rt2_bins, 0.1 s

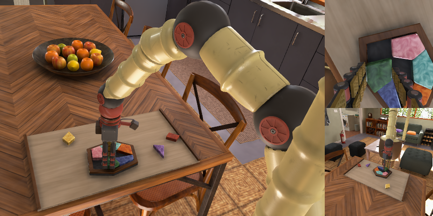R 573 292 64, 0 0 -100, 99 -17 0, 47. Camera -160 404 842, 76 -29 -58, -27 -95 13

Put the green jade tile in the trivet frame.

0 128 128 126 128 128 128 175
